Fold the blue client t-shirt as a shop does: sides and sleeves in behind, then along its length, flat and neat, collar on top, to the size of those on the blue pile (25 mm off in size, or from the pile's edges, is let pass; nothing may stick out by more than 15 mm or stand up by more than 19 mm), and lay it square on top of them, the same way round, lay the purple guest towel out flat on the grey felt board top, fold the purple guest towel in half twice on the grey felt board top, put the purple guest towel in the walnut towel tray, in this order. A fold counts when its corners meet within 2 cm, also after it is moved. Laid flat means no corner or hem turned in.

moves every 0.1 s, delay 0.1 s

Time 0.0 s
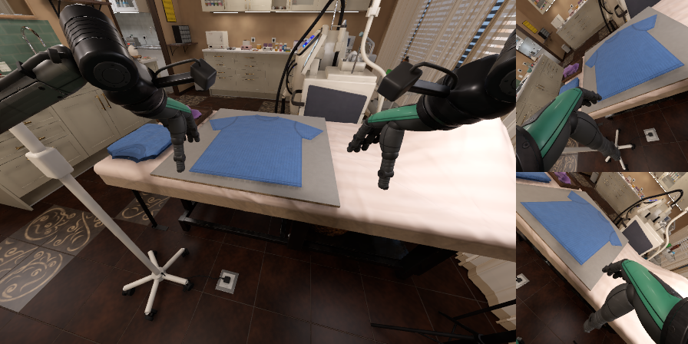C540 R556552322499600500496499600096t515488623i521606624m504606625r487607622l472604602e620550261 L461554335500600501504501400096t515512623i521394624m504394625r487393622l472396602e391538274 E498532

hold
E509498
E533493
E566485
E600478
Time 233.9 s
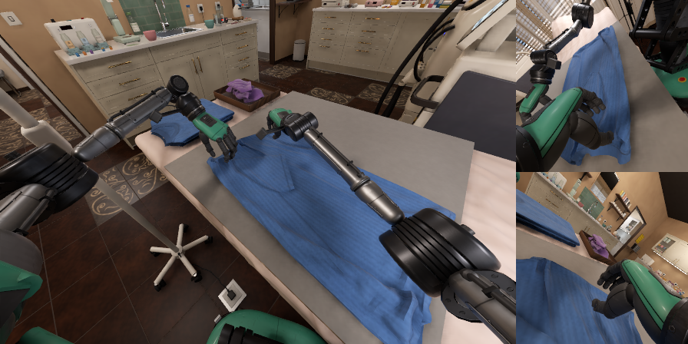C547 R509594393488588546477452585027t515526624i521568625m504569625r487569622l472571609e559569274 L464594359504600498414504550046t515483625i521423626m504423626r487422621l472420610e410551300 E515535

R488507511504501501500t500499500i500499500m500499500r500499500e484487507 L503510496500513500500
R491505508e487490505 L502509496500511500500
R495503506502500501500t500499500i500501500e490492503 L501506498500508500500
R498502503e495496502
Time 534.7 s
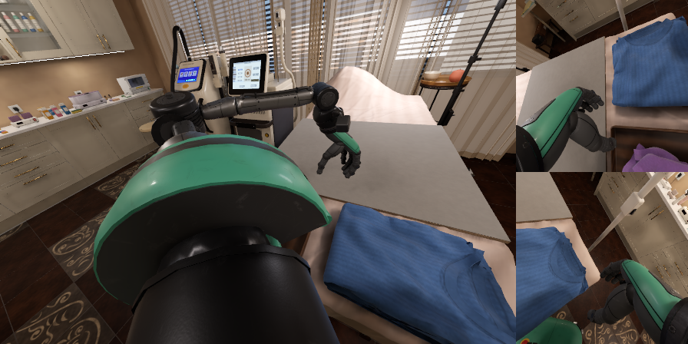C536 R587582263479598499598521501069t515505624i521589625m504589625r487590622l472592608e583540178 L547582354474597500404474499070t515495625i521411625m504410625r488410621l473410609e453528348 E578535

E496500
E478501
E449502
E414504
E383506
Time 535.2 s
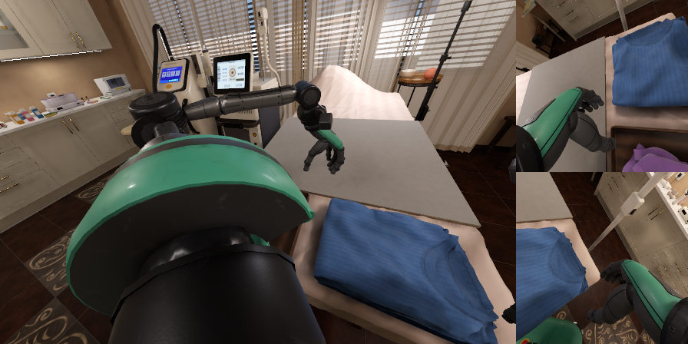C537 R583582273480598497597521512069t515505624i521589625m504589625r487590622l472592608e588540187 L532582359474597497404474488070t515495625i521411625m504410625r488410621l473410609e439527342 E571535

E361507
E350507
E353506
E368506
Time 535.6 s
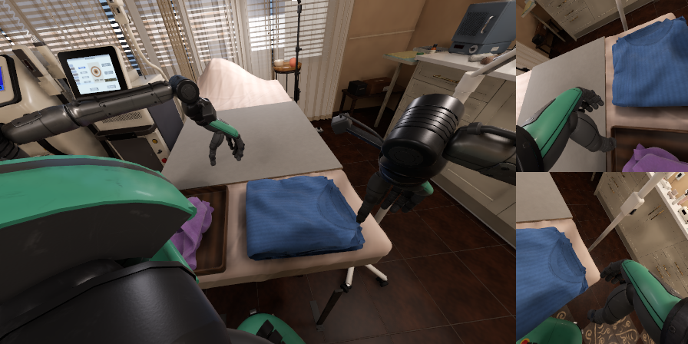C542 R547580311484598487575521563069t515505624i521589625m504589625r487590622l472592608e597538242 L458580356480597484426474438070t515495625i521411625m504410625r488410621l473410609e389526291 E539537

E394505
E429503
hold
hold
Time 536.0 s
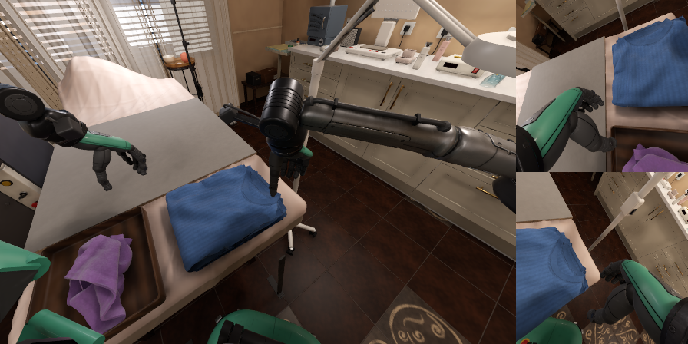C545 R509579323492598481542521589069t515505624i521589625m504589625r487590622l472592608e583537282 L409579327488597477459474413070t515495625i521411625m504410625r488410621l473410609e374525239 E514538

hold
hold
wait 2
L500500500500500499500
L503501502
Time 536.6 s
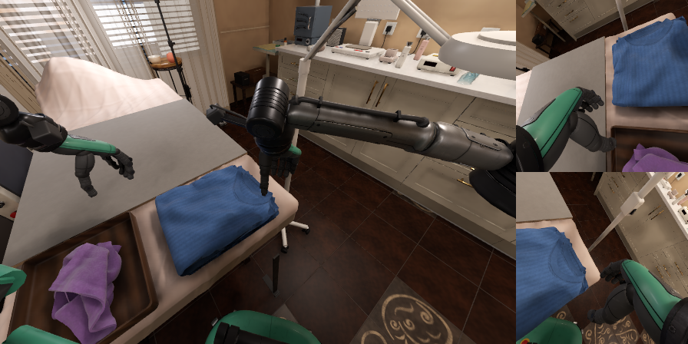C545 R506579323492598481539521590069t515505624i521589625m504589625r487590622l472592608e582537284 L406579324489597476461474412070t515495625i521411625m504410625r488410621l473410609e373525235 E512538

L506503504501501499500t500501500i500499500
L511506507502503499500
L514509509502504499500r500499500l499497499
L517511511502504499500
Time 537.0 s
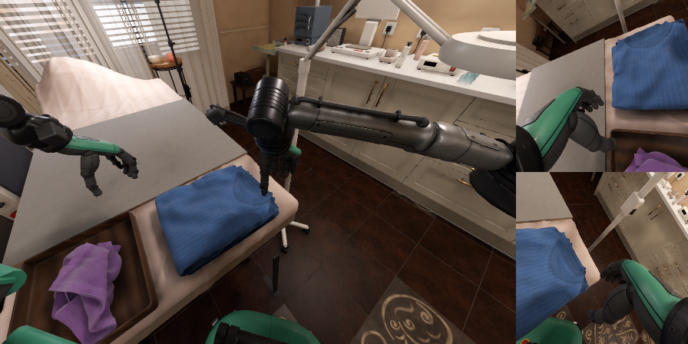C545 R506579323492598481539521590069t515505624i521589625m504589625r487590622l472592608e582537284 L408581326490597478460476412071t515496625i521410625m504410625r488410621l473410609e373525237 E512538

L520512512502505498500t500501500i500499500m500499500
L521512513503505498500
L521512513503505498500r500499500
L521512513503505498500
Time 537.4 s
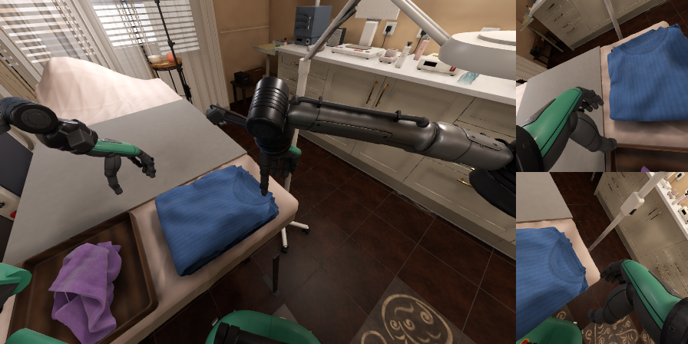C545 R506579323492598481539521590069t515505624i521589625m504589625r487590622l472592608e582537284 L416586331491598481453479414072t515497625i521410625m504409625r488409621l472409608e373527243 E512538

L520513513503505498500t500501500i500499500m500499500l500498499
L520513513504506497500
L520513513504506497500t500502500i500499500r500499500l500497499
L520513513503506498500
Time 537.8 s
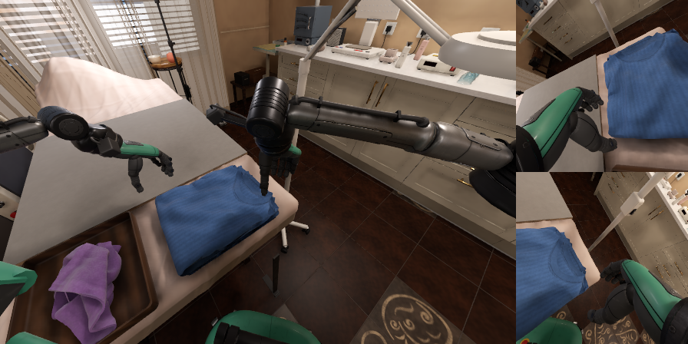C545 R506579323492598481539521590069t515505624i521589625m504589625r487590622l472591608e582537284 L425591336493599486446484417073t515497625i521409625m504409625r488408622l473409609e374530251 E512538

L520513513503506498500i500499500m500499500r500499500
L520513513504507497500r500499500
L520514512504508497500t500501500i500498500m500498500r500498500l500499499
L519516511505508497500
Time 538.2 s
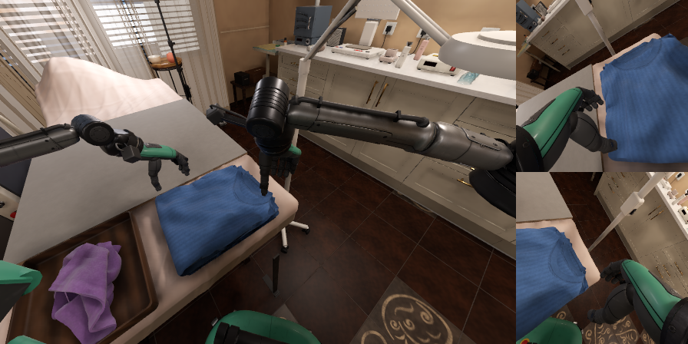C545 R506579323492598481539521590069t515505624i521589625m504589625r487590622l472591608e582537284 L433597342495599491438490422076t515499625i521408625m504408625r488407622l472406607e375534258 E512538

L517517511505509496500t500502500i500498500m500498500l500498499
L513520508506510496500r500499500
L508522505506510496500
L504525502504506497500
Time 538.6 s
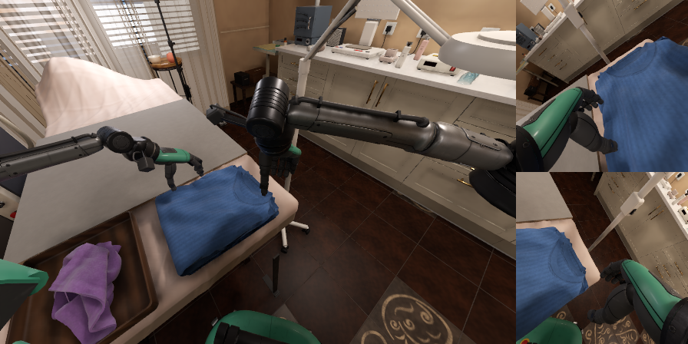C545 R506579323492598481539521590069t515505624i521589625m504589625r487590622l472592608e582537284 L441604347499600498428498431080t515501625i521406625m504406625r488406622l473407608e377538264 E512538

L501526500
L500524499
L500517500i500501500m500501500r500502500l499499500
L500500500t500496500i500503500m500502500r500506500l500503501
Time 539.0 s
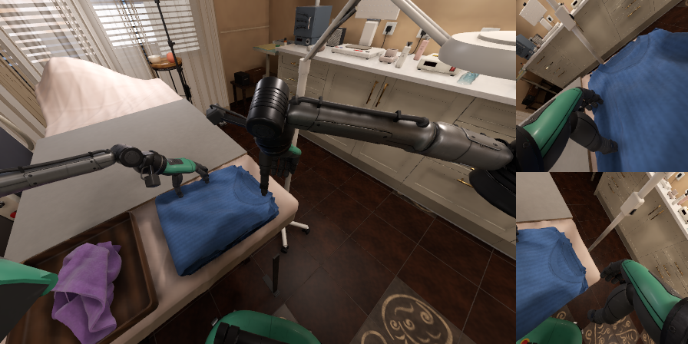C545 R506579323492598481539521590069t515505624i521589625m504589625r487590622l472592608e582537284 L442615348502600502424503435080t515501625i521406625m504406625r488405622l473407608e378540266 E512538

L500483499t500491501i500505501m500503500
L500473500r500504500l500503501
L499474500t500494500i500504500m500503500r500503500l500502501
L499483498500499500500t500491500i500505500m500504500
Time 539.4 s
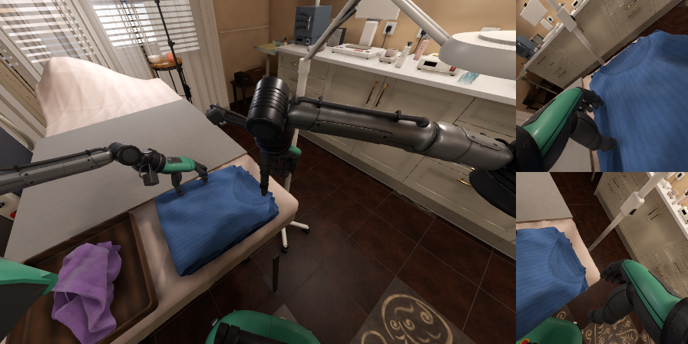C545 R506579323492598481539521590069t515505624i521589625m504589625r487590622l472592608e582537284 L442610348502600502424503435070t515494625i521410626m504408625r488411622l473410609e377539265 E512538

L498493496500498500500t500505499i500498499m500502500r500499500l500499500
L497499492500497500500t500504499i500499499r500501500l500501500
L496500489499497500500t500503499i500501499m500503500
L494500486499497500500t500498500i500501500m500501500
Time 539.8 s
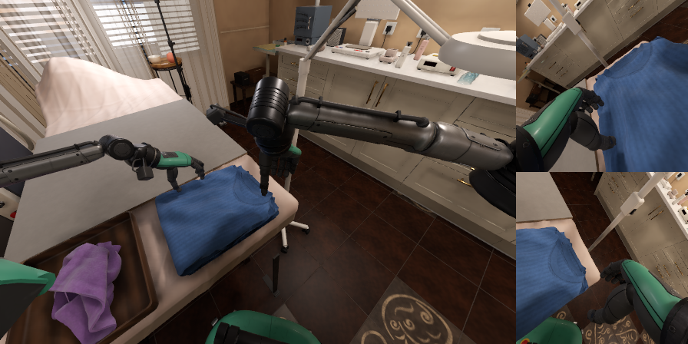C545 R506579323492598481539521590069t515505624i521589625m504589625r487590622l472592608e582537284 L441606346502600502426503433067t515494625i521411625m504411625r488412622l473411609e376537262 E512538

L493499484500498500500t500492500i500504501m500503500r500503500l499500499
L492499481500497500500t500497500i500504500m500504500l499499499
L492500480500497500500t500497500m500502500r500505500l499501499
L491500479500497500500i500501500m500502500r500502500l499495498e496491479
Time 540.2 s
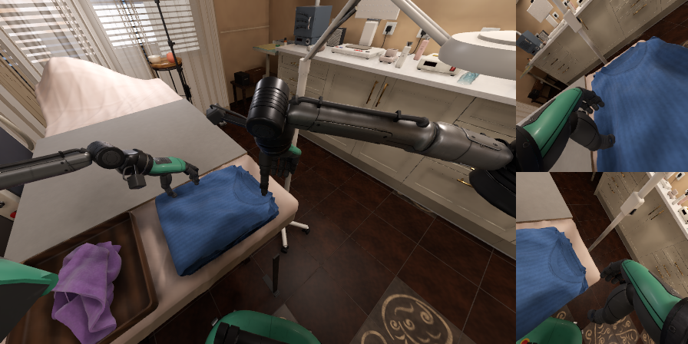C545 R506579323492598481539521590069t515505624i521589625m504589625r487590622l472592608e582537284 L438606339502600502429502430059t515489625i521415626m504415625r488415622l473417611e374533256 E512538

L491500479500497500500t500496500i500505500m500505500r500505500l499499498
L491499480500497500500l499501498
L491500479499497500500t500496500i500505500m500505500r500505500l499505498
L492500481t500496500i500504500m500505500r500504500l500502499
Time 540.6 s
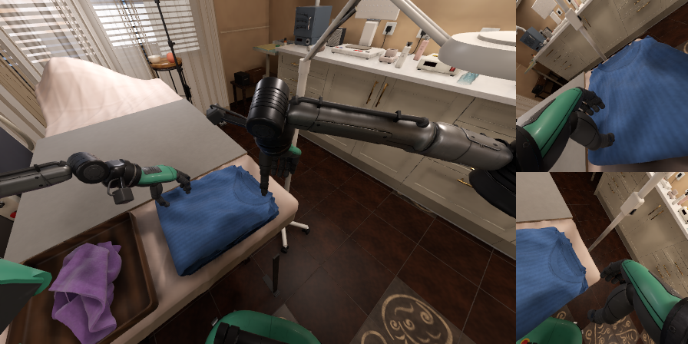C545 R506579323492598481539521590069t515505624i521589625m504589625r487590622l472592608e582537284 L434606331501600502432503427051t515486625i521420625m504419625r488420622l473418610e373529247 E512538

L492500482500498500500t500498500i500501500m500501500r500505500l500504500
L493499484500497500500t500493499i500504500m500501500l500504500
L494499487500497500500t500496500i500504500m500504500
L497500492t500497500i500502500m500502500
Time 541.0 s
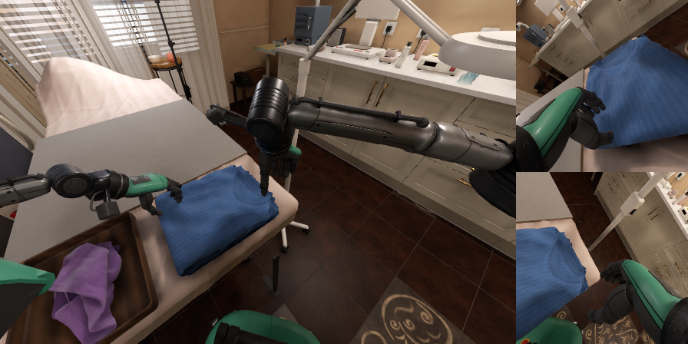C545 R506579323492598481539521590069t515505624i521589625m504589625r487590622l472591608e582537284 L431606323501600502435502424043t515482624i521424625m504423625r488426622l473423609e373525239 E512538

Lt500492499i500504500m500504500
Lt500499500i501500500m501500500
Lt500496500i500503500m500502500
Lt500504500i500499500m500501500
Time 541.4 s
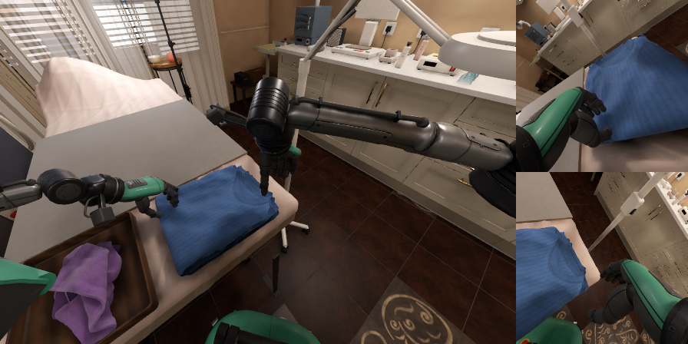C545 R506579323492598481539521590069t515505624i521589625m504589625r487590622l472592608e582537284 L430606321502600502436503423033t515475624i521428625m504427625r488426622l472425609e373523237 E512538

Lt500503500
L500499499500499500500t500501500i500501500r500503500l500503500
L499499497500498500500t500494500i500503500m500501500
L498505496500498500500t500499500i500502500m500502500r500502500
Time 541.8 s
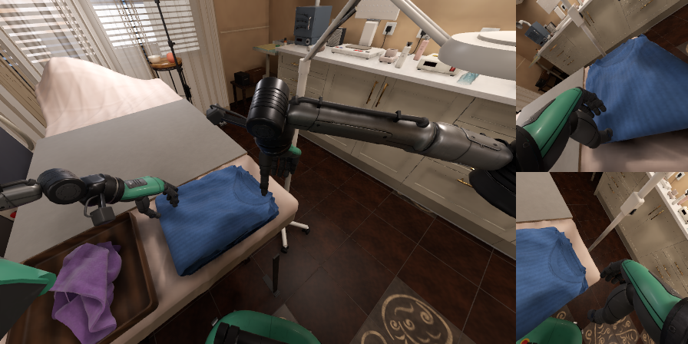C545 R506579323492598481539521590069t515505624i521589625m504589625r487590622l472592608e582537284 L430606321502600502436503423034t515477624i521429625m504427625r488428622l472426609e373523237 E512538

L498514497t500498500i500501500r500501500l500501500
L499521499500499500500t500494498i500504499m500503499r500501500
L500526499t500499500i500501500m499500500
L501518499t500502500m500501500
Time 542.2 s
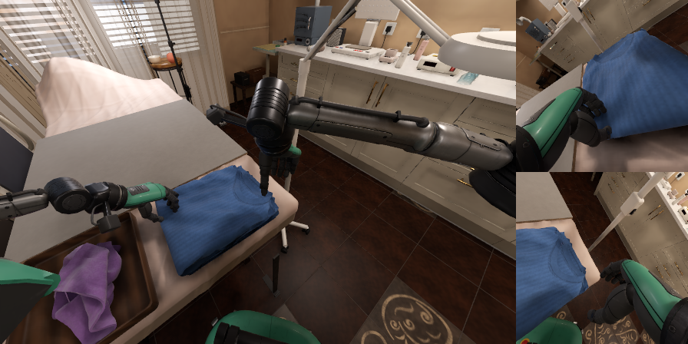C545 R506579323492598481539521590069t515505624i521589625m504589625r487590622l472592608e582537284 L430612320502600502438503422025t515472623i521432625m504430625r488430622l472428609e373524239 E512538

L500501500t500504501
L500484500
L500475500i500499501e501496487
L502477499500501500500t500503500i500497500m500498500r500498500l500498500
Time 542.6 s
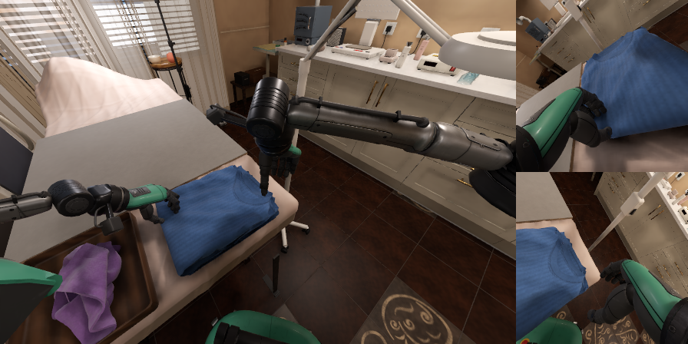C545 R506579323492598481539521590069t515505624i521589625m504589625r487590622l472592608e582537284 L430611320502600502438503422029t515475624i521431625m504431625r488430622l472428609e373524239 E512538

L505485498500504500500
L512493496500506500500t500505500i500496499m500496500r500496500l500496500
L519498493500506500500i500497500
L524500491499506500500t500505500i500495500m500495500r500495500l500496500
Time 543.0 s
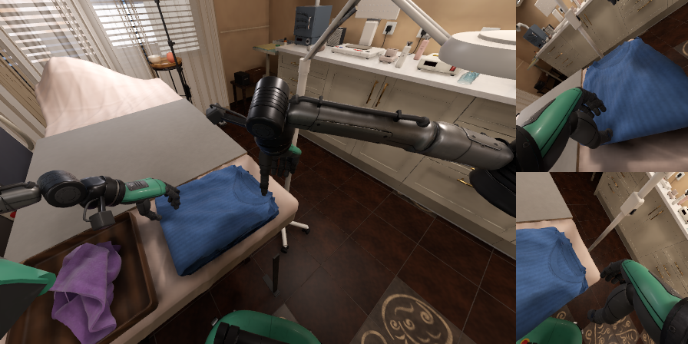C545 R506579323492598481539521590069t515505624i521589625m504589625r487590622l472592608e582537284 L433606319502600502433503425037t515479624i521427625m504427625r488427622l472425609e374523237 E512538

L526500491500507500500l500497500
L524499492500507500500t500505500i500495500m500495500r500495500l500495500
L519500493500507500500
L512506495500506500500
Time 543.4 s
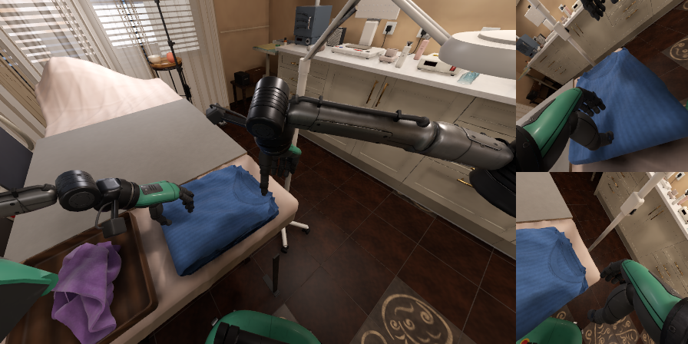C545 R506579323492598481539521590069t515505624i521589625m504589625r487590622l472591608e582537284 L443606315501600502427502432047t515484624i521422625m504422625r488422622l472419609e373524240 E512538

L505517498
L501525499
L499528500
L500515500
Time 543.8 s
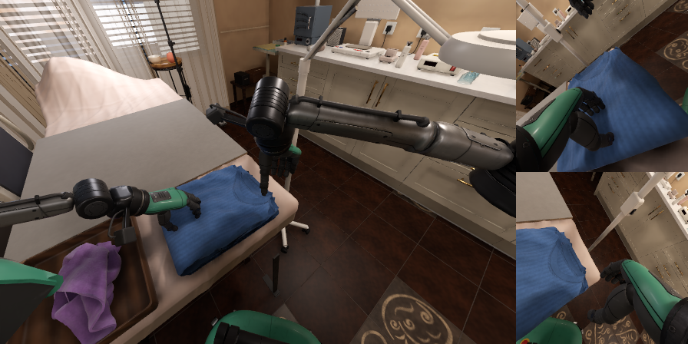C545 R506579323492598481539521590069t515505624i521589625m504589625r487590622l472591608e582537284 L445613314502600502424502435050t515486624i521421625m504421625r488420622l472418609e373527245 E512538

L500493500
L500477499
L500472500
L503478496498501498500t500499500i500501500m500501500r500501500l500501500e500497489
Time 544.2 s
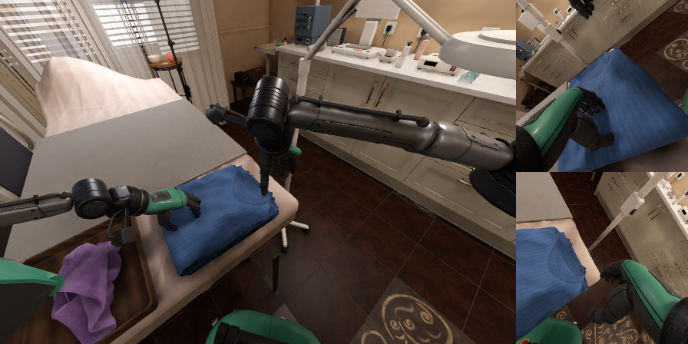C545 R506579323492598481539521590069t515505624i521589625m504589625r487590622l472592608e582537284 L445610314501600502424502435050t515486624i521421625m504421625r488420622l472418609e373526244 E512538

L509488488495502496500
L514496482493503495500t500496500m500500501r500505500l500505500
L516499479494503495500t500499500m500501500r500501500l500501500
L517500478495502495500t500498500i500501500m500501500
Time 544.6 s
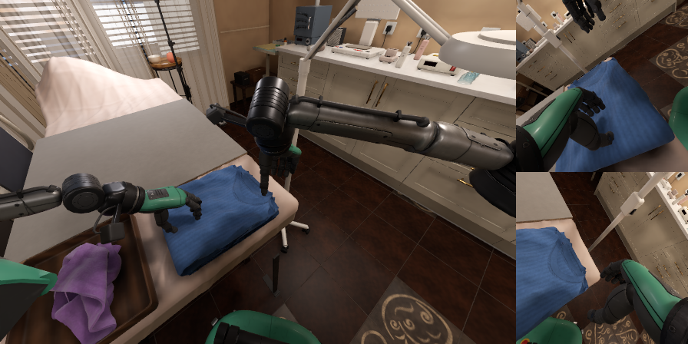C545 R506579323492598481539521590069t515505624i521589625m504589625r487590622l472592608e582537284 L449606309507600495422502437047t515483624i521422625m504421625r488423622l472421609e373525241 E512538

L517500478494502495500t500494500i500504500m500502500r500499500l500499500
L513505483494502496500t500498500i500501500m500501500
L507515491496502497500t500502500
L502524497
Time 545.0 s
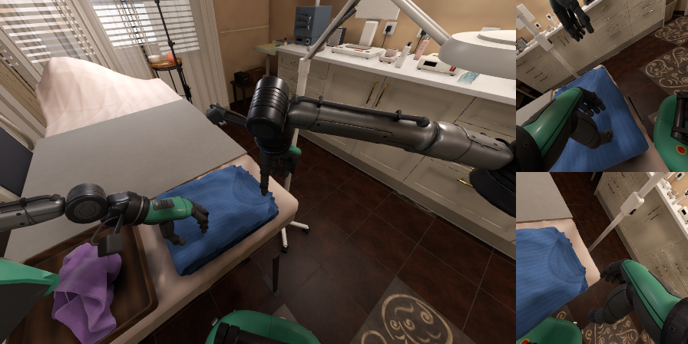C545 R506579323492598481539521590069t515505624i521589625m504589625r487590622l472591608e582537284 L455607301512598487420502439042t515480624i521424625m504423625r488422622l472420609e373525242 E512538

L500527499
hold
L500497500
L500483500
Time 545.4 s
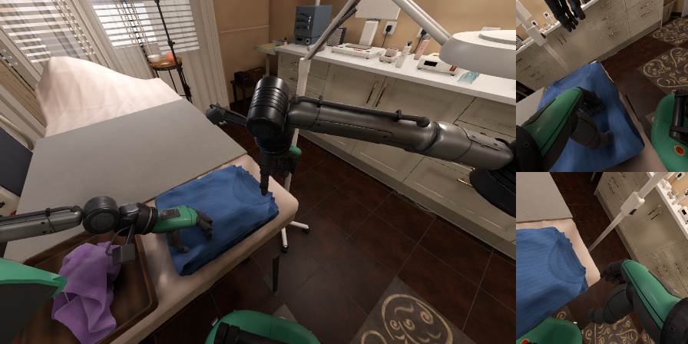C545 R506579323492598481539521590069t515505624i521589625m504589625r487590622l472592608e582537284 L456615300513598486420502440044t515483624i521423625m504423625r488422622l472420609e373528246 E512538

L500479500
L500481500
L500485501
L500491500
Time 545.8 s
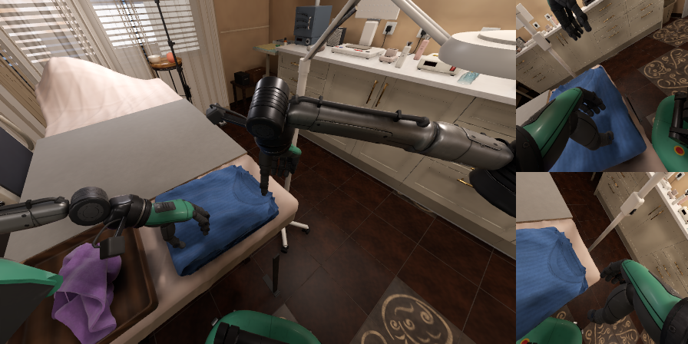C545 R506579323492598481539521590069t515505624i521589625m504589625r487590622l472591608e582537284 L456607301513598487420502440045t515483624i521423625m504423625r488422622l472420609e373525243 E512538

L500496500
hold
hold
hold
L497497503499499501500m500499500
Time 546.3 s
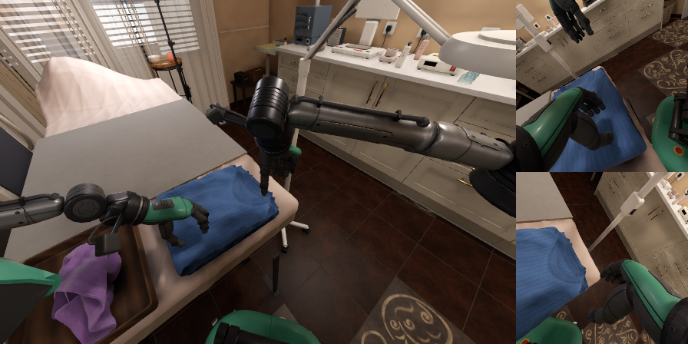C545 R506579323492598481539521590069t515505624i521589625m504589625r487590622l472592608e582537284 L456606301513598487420502440045t515483624i521423625m504423625r488422622l472420609e373525241 E512538

L494493508499498503500t500502500i500498500m500498500r500498500l500498500
L490488514500496505500
L487485518500495506500t500503500i500497500m500497500r500497500l500497500
L484482522500493508500
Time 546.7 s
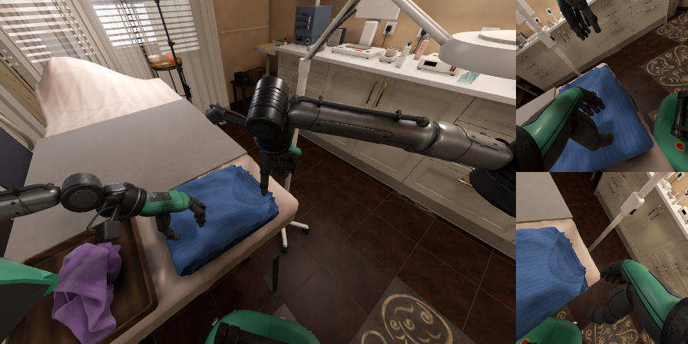C545 R506579323492598481539521590069t515505624i521589625m504589625r487590622l472592608e582537284 L452602305509599486423498437048t515485624i521421625m504421625r488421622l472419609e373525241 E512538

L482480525500492509500t500503500i500498500m500498500r500498500l500498500e498505502
L480480526501492510500t500503500i500497500m500498500r500497500l500497500
L479480527500492510500m500498500
L479481527500491510500t500503500i500497500m500496500r500497500l501498500
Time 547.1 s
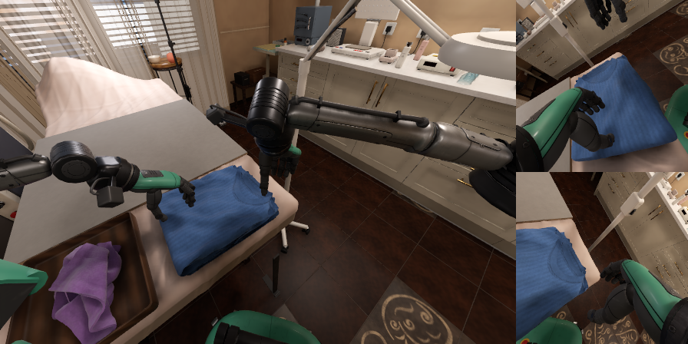C545 R506579323492598481539521590069t515505624i521589625m504589625r487590622l472591608e582537284 L444595315498599487431489429055t515488624i521418625m504419625r488418622l472415609e373526243 E512538

L479482527500491509500m500498500
L478483527499490506500t500503500i500497500m500497500r500497500
L476483528497490504500l500498500
L476484528497490503500t500503500i500497500m500497500r500497500
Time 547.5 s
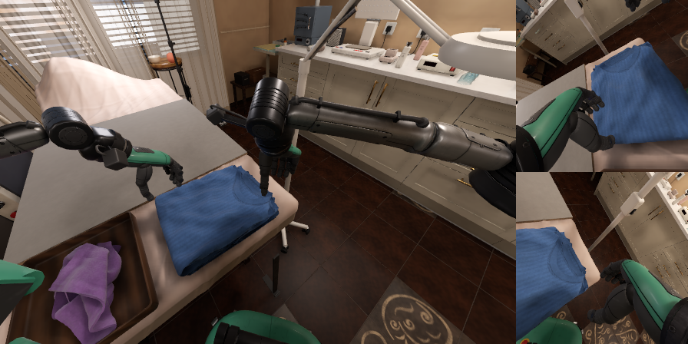C545 R506580323492598481539521590069t515505624i521589625m504589625r487590622l472592608e582537284 L435587326490598484443481420061t514491624i521415625m504415625r488415622l473414609e373528248 E512538

L476486527497490502500l500497500
L478488525498490502500t501503500i500497500m500497500r500497500l500497500
L480489522498491502500i500498500r500498500l500499500
L485492516498493502500t500502500m500498500r500498500l500499500
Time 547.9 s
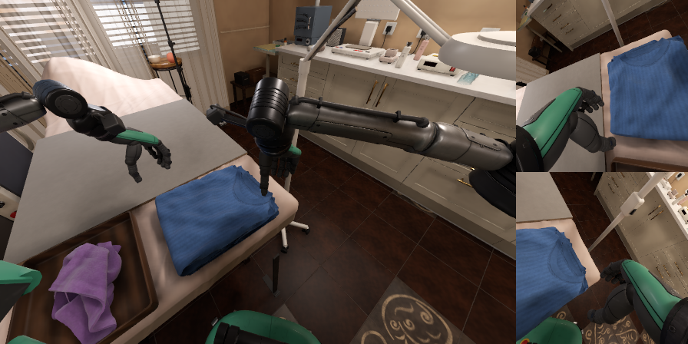C545 R506580323492598481539521590069t515505624i521589625m504589625r487590622l472592608e582537284 L425581337490597479456476414067t515494624i521412625m504412625r488411622l473410609e374531254 E512538

L489495511499495501500i500499500
L494497506t500501500
hold
hold
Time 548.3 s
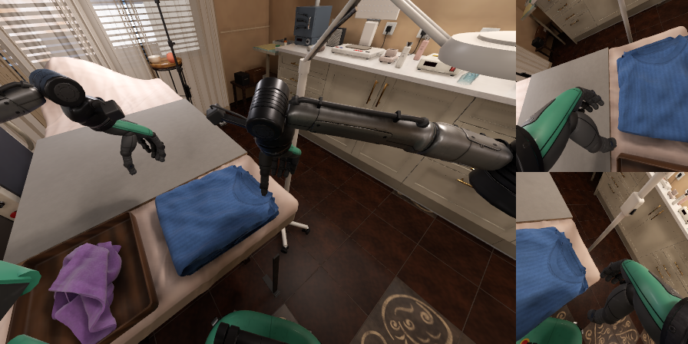C545 R506579323492598481539521590069t515505624i521589625m504589625r487590622l472591608e582537284 L421579341490597476461474411069t515495624i521411625m504411625r487410622l473410609e375532258 E512538

hold
L497500496
L493500492
L489500486
L485499481
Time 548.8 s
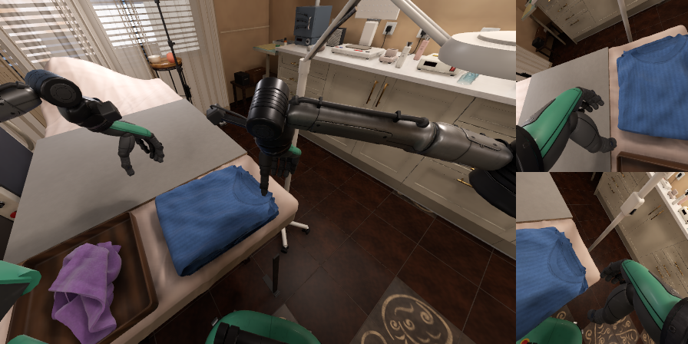C545 R506580323492598481539521590069t515505624i521589625m504589625r487590622l472592608e582537284 L420579340490597477461474411070t515495624i521411625m504411625r488410622l473410609e374531256 E512538

L481499477
L479500475
L480500476e499492469
L482500480e501494476
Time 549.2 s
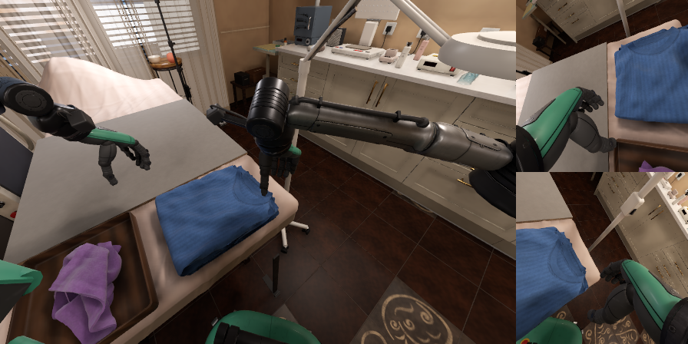C545 R506579323492598481539521590069t515505624i521589625m504589625r487590622l472592608e582537284 L412579331490597477461475411070t515495624i521411625m504411625r488410622l473410609e373526244 E512538

L487499485
L491500489
L496499494
hold
